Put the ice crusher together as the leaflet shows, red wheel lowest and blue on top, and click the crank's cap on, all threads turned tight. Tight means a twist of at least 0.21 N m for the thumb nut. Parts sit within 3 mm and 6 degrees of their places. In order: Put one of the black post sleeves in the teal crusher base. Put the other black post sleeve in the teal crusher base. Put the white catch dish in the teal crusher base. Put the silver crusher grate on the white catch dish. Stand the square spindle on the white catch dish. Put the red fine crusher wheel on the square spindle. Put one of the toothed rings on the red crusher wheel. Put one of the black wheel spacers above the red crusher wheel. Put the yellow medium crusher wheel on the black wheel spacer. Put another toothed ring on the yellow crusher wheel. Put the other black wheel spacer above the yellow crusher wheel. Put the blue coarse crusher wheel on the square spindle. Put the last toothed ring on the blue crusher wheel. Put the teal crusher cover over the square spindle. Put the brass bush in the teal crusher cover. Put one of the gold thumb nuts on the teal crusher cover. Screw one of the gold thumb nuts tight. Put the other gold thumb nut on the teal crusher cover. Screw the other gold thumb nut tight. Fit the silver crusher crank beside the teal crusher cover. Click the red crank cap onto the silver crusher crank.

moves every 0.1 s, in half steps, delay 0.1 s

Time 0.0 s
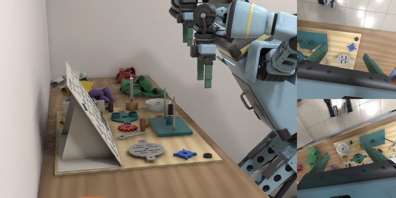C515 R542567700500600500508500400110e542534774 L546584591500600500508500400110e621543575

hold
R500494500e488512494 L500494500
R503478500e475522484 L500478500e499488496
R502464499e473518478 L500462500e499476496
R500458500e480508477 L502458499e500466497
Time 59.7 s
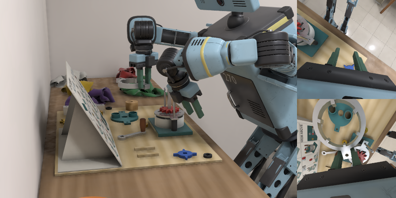C515 R500602653500600500576500565025e498557730 L542613593540586531562500422043e590553547

R589454415500552500500e536458408 L529556418498456501500
R584460419500550500500e541462412 L519564446499472498500
R564490439500538500500e532480433 L510558473499486498500
R542522459499524498500 L503546490
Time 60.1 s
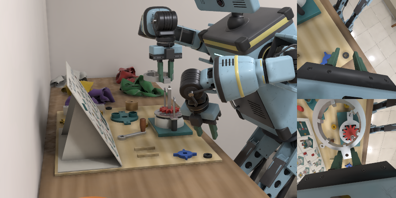C515 R520592635500600501595500531025e505548710 L549625575527586543584500446043e608561540

R518538481499512498500 L499528498
R506538495 L498512501
R500526500
R498510501
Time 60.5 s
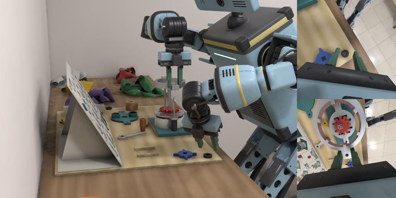C515 R525599629501600500598499520025e507551704 L549632573527586543585499448043e607563540

hold
R500500500
hold
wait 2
R498512501503500500500
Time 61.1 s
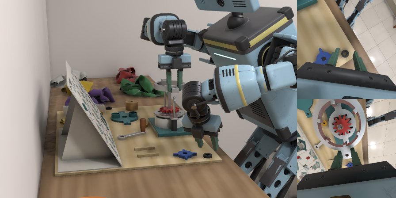C515 R525600629501600500598499520025e507552704 L549632573527586543585499448043e607563540

R498524501
R498524501
R498518501501500502500
R500516500503502508500
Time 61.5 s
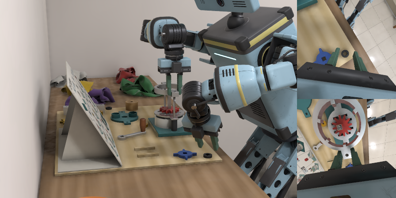C515 R525604629501600501598499520025e506554704 L549632573527586543585499448043e607563540

R504514499506502511500
R504508499504500509500
R503504500
hold
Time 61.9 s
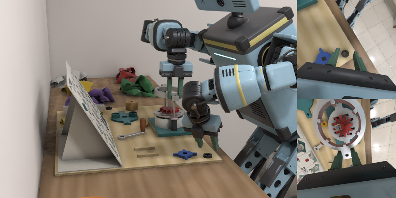C515 R525607629495600503598505520025e507554702 L549632573527586543585499448043e607563540

hold
hold
R503502500
R503506500
R503512500
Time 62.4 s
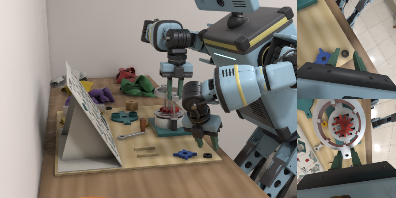C515 R525608629494600503598505520025e507554702 L549632573527586543585499448043e607563540

R503514500
R501510502498502494500
R498504501497500490500
R498502501497500490500
